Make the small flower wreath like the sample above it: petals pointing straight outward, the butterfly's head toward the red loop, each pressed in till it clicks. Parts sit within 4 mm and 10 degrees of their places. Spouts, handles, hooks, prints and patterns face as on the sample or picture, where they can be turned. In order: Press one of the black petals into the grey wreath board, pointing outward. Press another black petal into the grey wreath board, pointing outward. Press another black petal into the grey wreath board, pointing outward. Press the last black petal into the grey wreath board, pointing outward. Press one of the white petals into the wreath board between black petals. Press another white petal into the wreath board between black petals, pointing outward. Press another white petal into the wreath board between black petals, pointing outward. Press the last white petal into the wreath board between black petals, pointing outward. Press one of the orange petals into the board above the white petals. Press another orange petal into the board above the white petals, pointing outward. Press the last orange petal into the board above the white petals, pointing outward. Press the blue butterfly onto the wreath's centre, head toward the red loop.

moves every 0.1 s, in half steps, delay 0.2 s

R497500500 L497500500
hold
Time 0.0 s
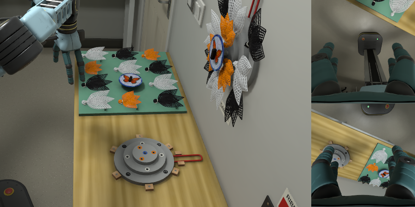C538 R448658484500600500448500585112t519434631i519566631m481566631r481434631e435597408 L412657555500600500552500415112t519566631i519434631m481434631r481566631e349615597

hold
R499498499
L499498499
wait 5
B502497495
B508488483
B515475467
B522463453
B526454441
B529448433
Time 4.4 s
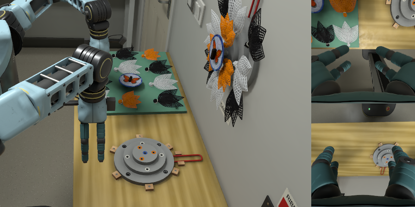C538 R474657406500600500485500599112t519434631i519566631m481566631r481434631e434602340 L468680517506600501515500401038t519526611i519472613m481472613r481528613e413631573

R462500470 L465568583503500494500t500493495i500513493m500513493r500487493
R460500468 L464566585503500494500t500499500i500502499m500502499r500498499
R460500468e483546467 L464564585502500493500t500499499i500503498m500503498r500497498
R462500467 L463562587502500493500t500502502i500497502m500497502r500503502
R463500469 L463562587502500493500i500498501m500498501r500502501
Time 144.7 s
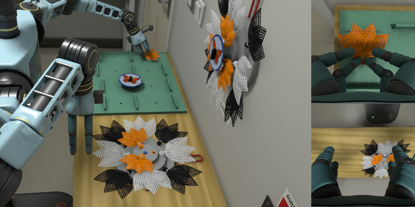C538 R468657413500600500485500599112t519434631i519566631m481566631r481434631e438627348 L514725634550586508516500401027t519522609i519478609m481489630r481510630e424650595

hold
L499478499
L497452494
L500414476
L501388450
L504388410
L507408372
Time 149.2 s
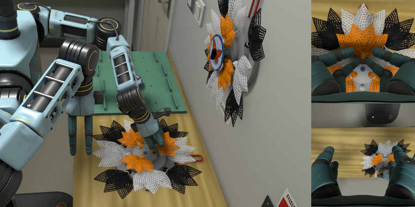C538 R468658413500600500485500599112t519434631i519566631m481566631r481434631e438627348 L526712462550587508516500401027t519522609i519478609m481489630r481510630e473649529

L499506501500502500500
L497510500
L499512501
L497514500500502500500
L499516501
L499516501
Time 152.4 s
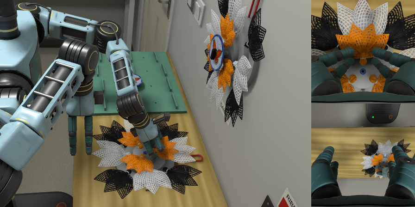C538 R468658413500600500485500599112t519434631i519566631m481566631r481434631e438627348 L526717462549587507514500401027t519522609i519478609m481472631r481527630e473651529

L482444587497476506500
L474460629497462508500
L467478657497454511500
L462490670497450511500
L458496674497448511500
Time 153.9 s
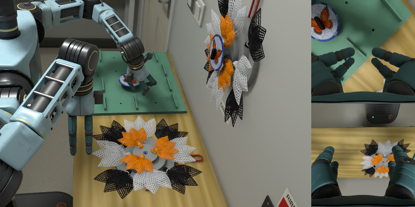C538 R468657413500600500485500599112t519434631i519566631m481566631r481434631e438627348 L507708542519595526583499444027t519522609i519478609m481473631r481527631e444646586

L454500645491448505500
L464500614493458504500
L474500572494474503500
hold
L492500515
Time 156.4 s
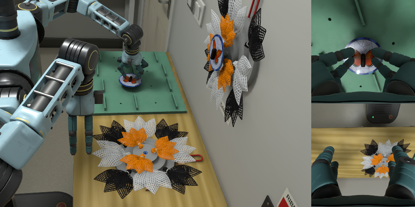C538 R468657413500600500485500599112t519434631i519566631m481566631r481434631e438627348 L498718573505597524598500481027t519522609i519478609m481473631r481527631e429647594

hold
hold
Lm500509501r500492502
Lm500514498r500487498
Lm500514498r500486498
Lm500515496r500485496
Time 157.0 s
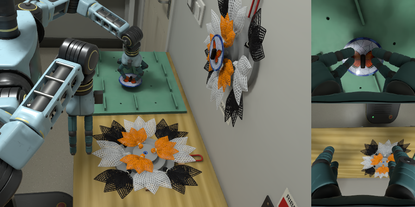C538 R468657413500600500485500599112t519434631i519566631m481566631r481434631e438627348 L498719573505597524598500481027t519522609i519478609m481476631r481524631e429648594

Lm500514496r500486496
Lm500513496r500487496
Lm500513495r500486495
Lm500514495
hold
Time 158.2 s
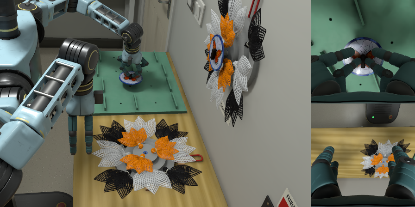C538 R468657413500600500485500599112t519434631i519566631m481566631r481434631e438627348 L498712571506597524598499480027t519522609i519478609m481489630r481511630e429645594

L534454350500548500500e587484456
L536476337500554500500e597486444
L533490332500556500500
L533496329500556500500
L532498327499554501500
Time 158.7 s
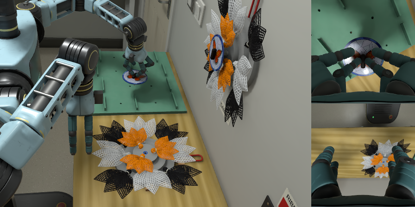C538 R468657413500600500485500599112t519434631i519566631m481566631r481434631e438627348 L505700543513597521586500450027t519522609i519478609m481489630r481511630e444642586

L532498327499554501500
L531500329497554500500
L529500327499554499500
L529500327499554499500
L526500327499554499500
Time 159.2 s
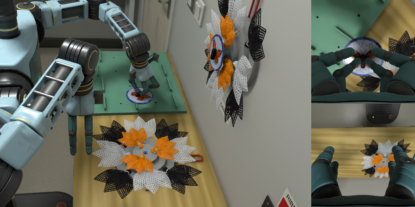C538 R468658413500600500485500599112t519434631i519566631m481566631r481434631e438627348 L511700514518597517566501425027t519522609i519478609m481489630r481511630e462642567

L525500326497554500500
L524500327497554500500
L522504331497552500500
L520512344497550497500
L512526383497538497500
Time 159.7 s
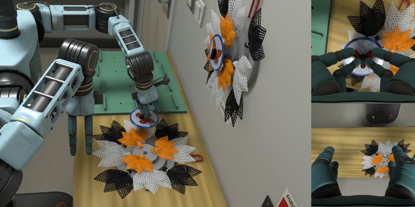C538 R468658413500600500485500599112t519434631i519566631m481566631r481434631e438627348 L517700480522597510536501407027t519522609i519478609m481489630r481511630e473643541

L508538428497524497500
L503532468
hold
L500508497
hold
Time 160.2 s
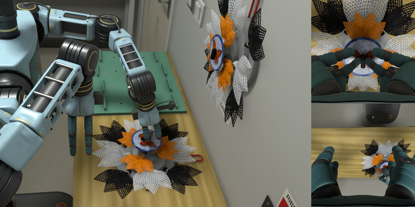C538 R468658413500600500485500599112t519434631i519566631m481566631r481434631e438627348 L519705461523597504516501401027t519522609i519478609m481489630r481511630e474646528

hold
hold
hold
hold
L497500506
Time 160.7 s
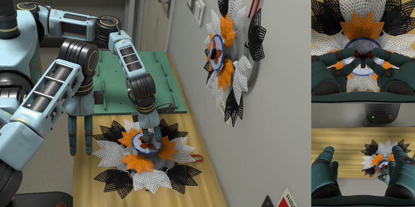C538 R468658413500600500485500599112t519434631i519566631m481566631r481434631e438627348 L519706461524597504516500401027t519522609i519478609m481489630r481511630e474646528

hold
hold
L497498503
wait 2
L497500503
L497506503
L497510503
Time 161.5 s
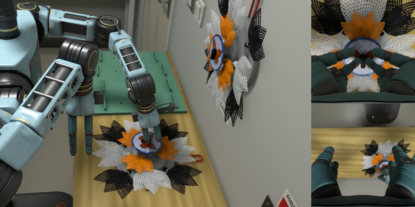C538 R468658413500600500485500599112t519434631i519566631m481566631r481434631e438627348 L519706461524597504516500401027t519522609i519478609m481489630r481511630e474646529

L497514503
L497514503
L497514503
L497514503
L497514503
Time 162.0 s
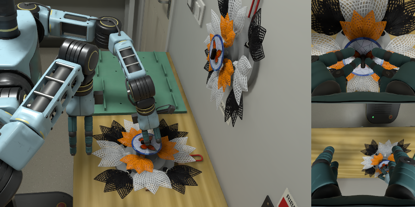C538 R468658413500600500485500599112t519434631i519566631m481566631r481434631e438627348 L519708461524597504516500401027t519522609i519478609m481489630r481511630e473647529

L499514501
L499514501
L499516501
L499516501
L499520501
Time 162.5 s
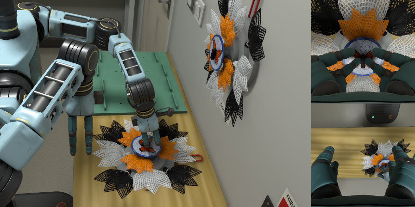C538 R468657413500600500485500599112t519434631i519566631m481566631r481434631e438627348 L519711461524597504516500401027t519522609i519478609m481489630r481511630e473648529

L499522501
L499500501
hold
hold
hold
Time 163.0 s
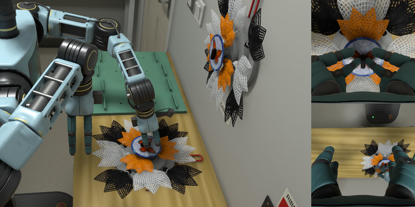C538 R468658413500600500485500599112t519434631i519566631m481566631r481434631e438627348 L519711461523597504516500401027t519522609i519478609m481489630r481511629e473649528

hold
hold
Lm500503498r500498498
Lm500492499r500508499
Lm500493498r500507498
Lm500493498r500507498
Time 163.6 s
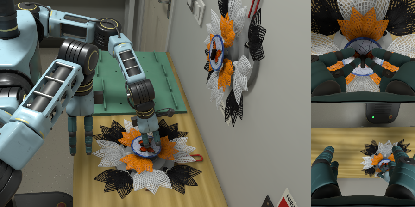C538 R468658413500600500485500599112t519434631i519566631m481566631r481434631e438627348 L519711461524597504516500401027t519522609i519478609m481487629r481513629e473649528

L497498503m500489500r500512500
Lm500490502r500510502
Lr500508503
Lm500496502
hold
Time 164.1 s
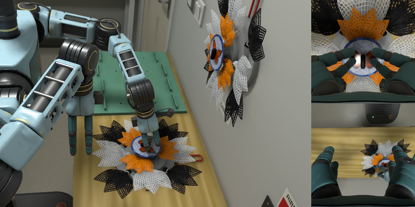C538 R468657413500600500485500599112t519434631i519566631m481566631r481434631e438627348 L519711461524597504516500401027t519522609i519478609m481474630r481527630e473649529

Lm500500501r500500501
hold
hold
L499478501t500516513i500481516m500487494r500513494
L499454501t500526521i500473522m500474500r500526500
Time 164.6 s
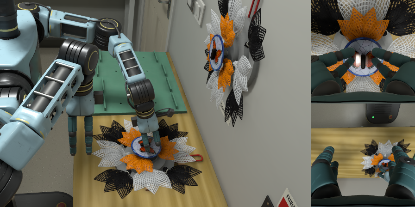C538 R468658413500600500485500599112t519434631i519566631m481566631r481434631e438627348 L519711461524597504516500401027t519522609i519478609m481473631r481527631e473649529

L497412503t500540519i500459519m500464501r500536501
L493376504t500528510i500471510m500473503r500527503
L484348509i500481503m500482500r500518500
L471342518t500507500i500491500m500492499
L442366534
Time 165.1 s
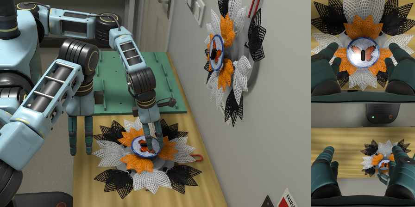C538 R468658413500600500485500599112t519434631i519566631m481566631r481434631e438627348 L518695462524597504516500401108t519562631i519438631m481438632r481562632e474641530

L416404550
L410444555
L421472550
L447490534
L471496518
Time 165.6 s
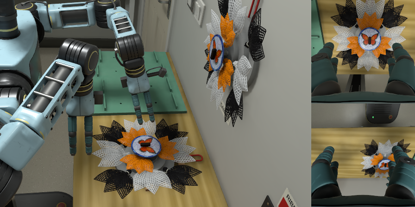C538 R468657413500600500485500599112t519434631i519566631m481566631r481434631e438627348 L506676470525597503515499401112t519566631i519434631m481434631r481566631e472632541

hold
hold
hold
hold
hold
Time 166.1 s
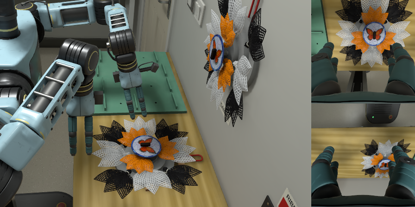C538 R468658413500600500485500599112t519434631i519566631m481566631r481434631e438627348 L502676472524597504516500401112t519566631i519434631m481434631r481566631e471632544

hold
hold
hold
hold
hold
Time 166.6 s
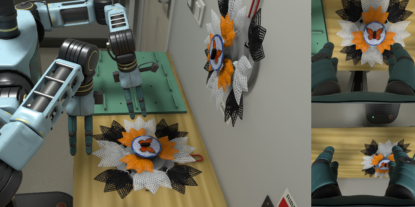C538 R468658413500600500485500599112t519434631i519566631m481566631r481434631e438627348 L502676472524597504516500401112t519566631i519434631m481434631r481566631e471632544

hold
hold
hold
hold
hold
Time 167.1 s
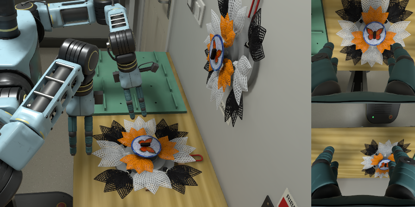C538 R468658413500600500485500599112t519434631i519566631m481566631r481434631e438627348 L502676472524597504516500401112t519566631i519434631m481434631r481566631e471632544

done
